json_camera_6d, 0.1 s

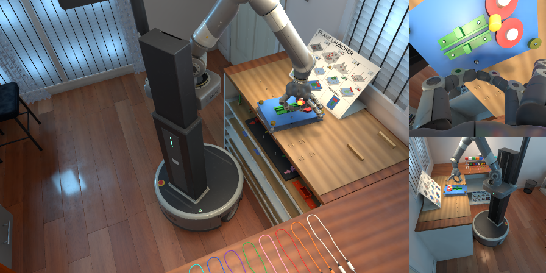R 435 -129 1462, 8 65 75, 97 13 -21, 0, tips 0 -14 158, 30 120 161, 0 6 159, -30 120 161. Base. Camera 1955, -5 -65 -76
{"arm": {"position": [0.435, -0.129, 1.462], "rotation": [0.232, -0.747, 0.623, 0.970, 0.128, -0.208], "gripper": 0.000, "thumb": [0.000, -0.014, 0.158], "index": [0.030, 0.120, 0.161], "middle": [0.000, 0.006, 0.159], "ring": [-0.030, 0.120, 0.161]}, "base": [0.000, 0.000, 0.000]}

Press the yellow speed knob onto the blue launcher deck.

{"arm": {"position": [0.435, -0.130, 1.463], "rotation": [0.274, -0.740, 0.614, 0.959, 0.160, -0.235], "gripper": 0.003, "thumb": [0.000, -0.018, 0.158], "index": [0.030, 0.125, 0.157], "middle": [0.000, 0.016, 0.160], "ring": [-0.030, 0.125, 0.157]}, "base": [0.000, 0.000, 0.000]}
